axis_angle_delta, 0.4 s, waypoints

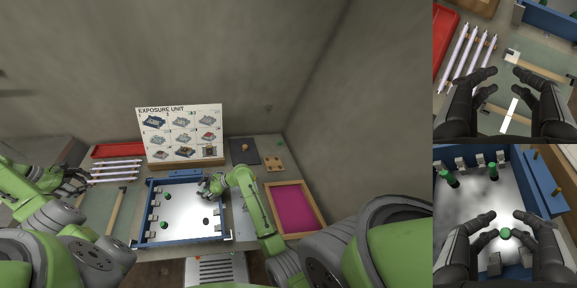R 387 43 74, 11 68 -72, 98 -17 -1, 28, tips 18 -22 147, 18 22 147, -18 18 145, -18 -19 145. L 413 543 170, 15 -40 -91, -93 -36 0, 25, tips 18 21 146, 18 -20 146, -18 -20 146, -18 20 146. Base. Camera 108 -4 770, 63 -5 -78, -8 -100 0

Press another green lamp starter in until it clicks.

right position: 0.1 0.0 1.5; rotation: 0.64 -0.77 0.03 0.6; gripper: 1.8; thumb: 0.0 0.5 0.0; index: 0.0 -0.5 0.0; middle: 0.0 -0.2 0.1; ring: 0.0 0.1 0.2
left position: 0.0 0.0 0.0; gripper: 2.5; thumb: 0.0 0.0 0.0; index: 0.0 0.0 0.0; middle: 0.0 0.0 0.0; ring: 0.0 0.0 0.0
base: 0.0 0.0 0.0
